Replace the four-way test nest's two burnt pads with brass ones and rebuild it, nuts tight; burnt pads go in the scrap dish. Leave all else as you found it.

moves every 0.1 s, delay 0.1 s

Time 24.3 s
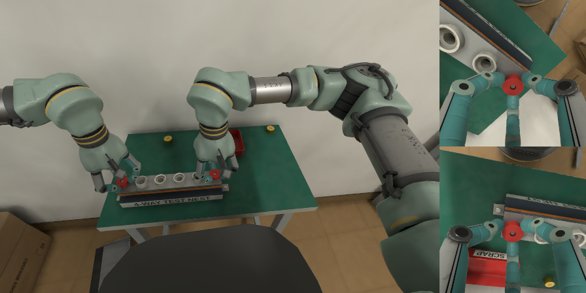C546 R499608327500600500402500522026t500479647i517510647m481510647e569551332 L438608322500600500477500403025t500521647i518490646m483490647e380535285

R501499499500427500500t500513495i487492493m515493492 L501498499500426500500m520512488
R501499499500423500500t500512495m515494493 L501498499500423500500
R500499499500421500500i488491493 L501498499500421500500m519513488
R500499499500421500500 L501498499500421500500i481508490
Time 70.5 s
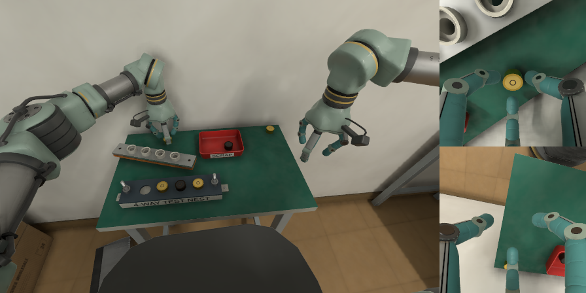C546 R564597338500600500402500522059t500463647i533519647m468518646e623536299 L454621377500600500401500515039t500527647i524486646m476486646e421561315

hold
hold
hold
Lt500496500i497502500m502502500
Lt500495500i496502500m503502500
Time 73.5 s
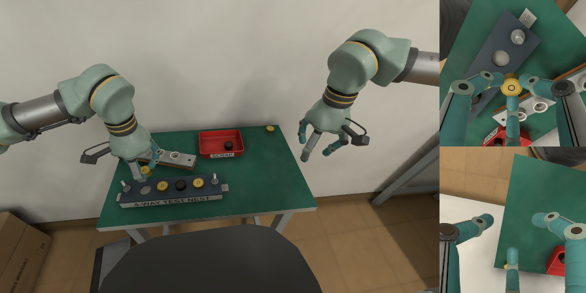C546 R564597339500600500402500522059t500463647i533519647m468518646e623536300 L450608328500600501405499531024t500518646i518489646m482490646e388559297

L499518490
hold
hold
hold
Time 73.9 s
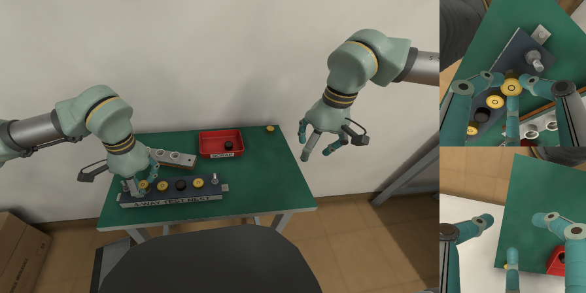C546 R564597339500600500402500522059t500463647i533519647m468518646e623536300 L449614323500600500405500532024t500518646i518489646m482490646e386563295

hold
L499503500
L499506501
L499508501
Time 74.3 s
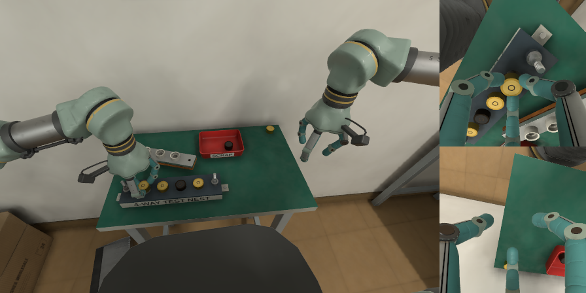C546 R564597339500600500402500522059t500463647i533519647m468518646e623536300 L449615323500600500405500532024t500518646i518489646m482490646e385564295

L499508500
hold
hold
hold
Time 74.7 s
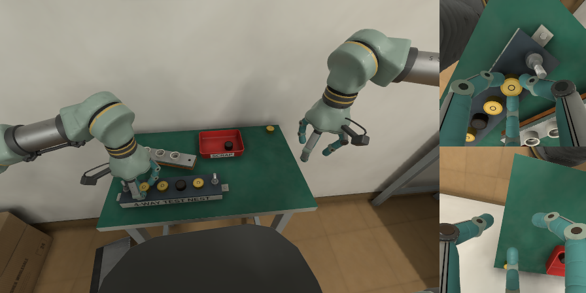C546 R564597339500600500402500522059t500463647i533519647m468518646e623536300 L449617323500600500405500532024t500518646i518490646m482490645e385565294

hold
L500500499500502500500t500492497i489507495m510505496
L500500499500504500500t500499500i499500500m501500500
Lt500502500i501499500m499499500
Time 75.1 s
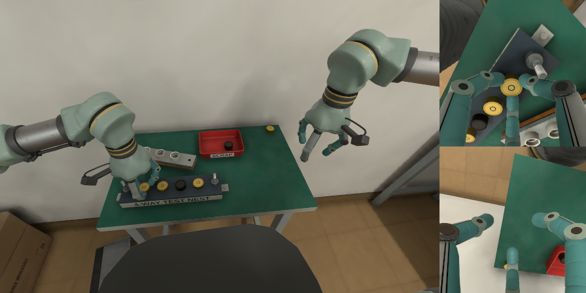C546 R564597339500600500402500522059t500463647i533519647m468518646e623536300 L449617323500600500405500532024t500518646i519489646m482489646e385565294

L499499499t500503500i502499500m498499500
L499491499t500504499i503499499m497499499
L501481499t500507500i505498500m496497500
L510471500i504498500m496497500
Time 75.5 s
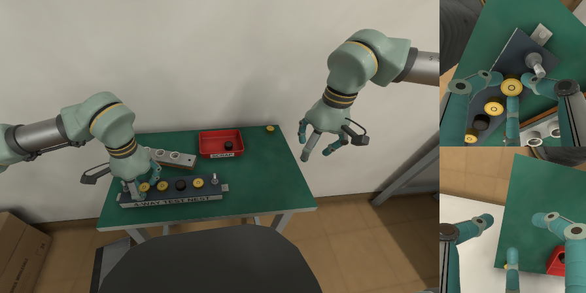C546 R564597339500600500402500522059t500463647i533519647m468518646e623536300 L449616323500600499406500535033t500524646i522488646m479488646e385564294

L522466501501501499500i502499501m498499501
L539473502500503500500
L552483504500504500500
L559495504500504500500
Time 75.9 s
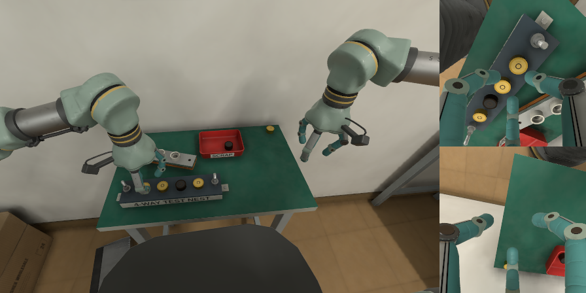C546 R564597339500600500402500522059t500463647i533519647m468518646e623536300 L458607324500600500407500537039t500527646i524486647m476487646e393559301

L558503504500504500500
L544514502
L526523501
L511527500
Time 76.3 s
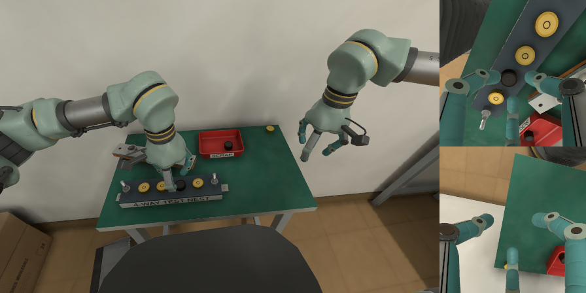C546 R564597339500600500402500522059t500463647i533519647m468518646e622536300 L473610325499600500408499540038t500527646i524487647m476487647e406561309

L503525499
L500517499
hold
hold
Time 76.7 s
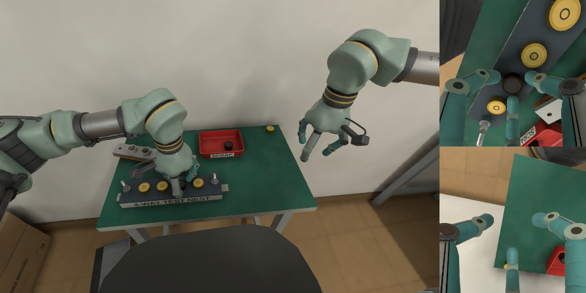C546 R564597339500600500402500522059t500463647i533519647m468518646e623536300 L474617325500600500408500540038t500527646i524487647m476487647e407566309

hold
hold
Li500499500
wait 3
L499499499
hold
hold
Lt500495500i495503500m504502500
hold
Lm504502500
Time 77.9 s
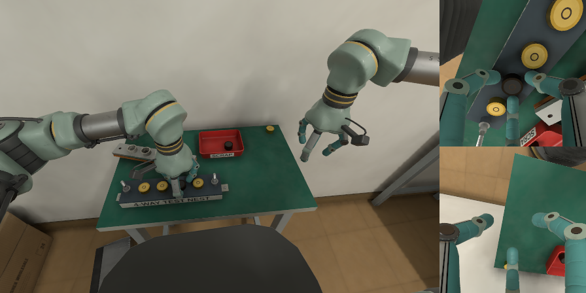C546 R564597339500600500402500522059t500463647i533519647m468518646e623536300 L474617325500600500408500540035t500525646i522487647m478487647e406566309

Lt500495500i495503500m504502500
Li495503500m504502500
Lt500498500i499500500m504503500
Lt500495497i492505496m508505496
Lt500488494i484509491m516509491
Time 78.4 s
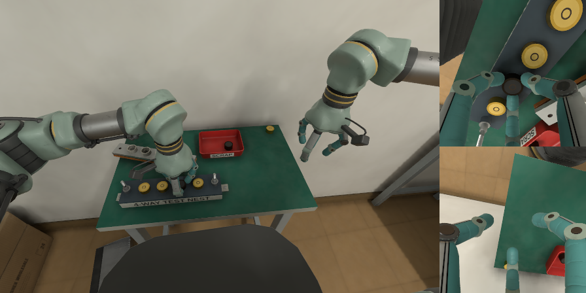C546 R564597339500600500402500522059t500463647i533519647m468518646e623536300 L474617325500600500408500540027t500521647i519489647m481489647e406566309

L499500499t500483491i477513486m521512486
Lm520512488
L499495499i479512487
L499488499t500484493
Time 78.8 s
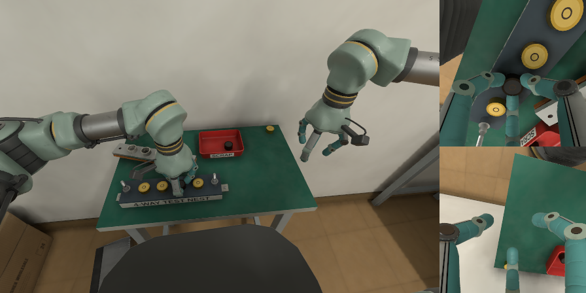C546 R564597339500600500402500522059t500463647i533519647m468518646e623536300 L474617325500600500408500540024t500520646i518490646m483490646e406566309

L502479504500498500500
L507472513500495500500
L516473527500491500500
L524480542500487500500
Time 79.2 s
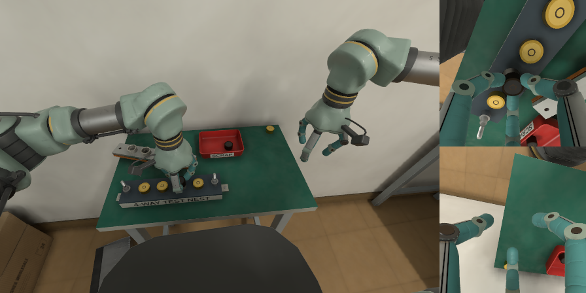C546 R564597339500600500402500522059t500463647i533519647m468518646e623536300 L475612327500600500407500538024t500520646i517490646m483490646e409561310

L531487553501483500500
L534492560501481500500
L535494562501480500500
L535495563501480500500
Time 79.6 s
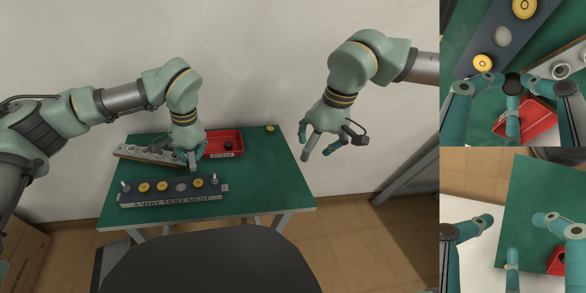C546 R564597339500600500402500522059t500463647i533519647m468518646e623536300 L483608341500600499403500524024t500520646i517490646m483490646e419558314

L535496561501480500500
L534498559501481500500
L529503551501483499500
L520511536501488499500
